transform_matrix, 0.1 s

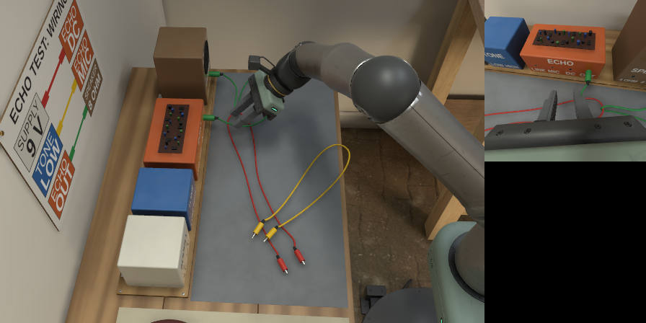R 571 -338 96, 70 16 -70, 23 -97 0, 28. Camera 490 458 1013, 5 -59 -81, -100 -6 -3
matrix: 0.679 0.231 0.697 0.571 0.164 -0.973 0.162 -0.338 0.716 0.005 -0.698 0.096; gripper: 0.028

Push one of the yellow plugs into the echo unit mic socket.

matrix: 0.644 0.380 0.663 0.544 0.269 -0.925 0.269 -0.300 0.716 0.005 -0.698 0.099
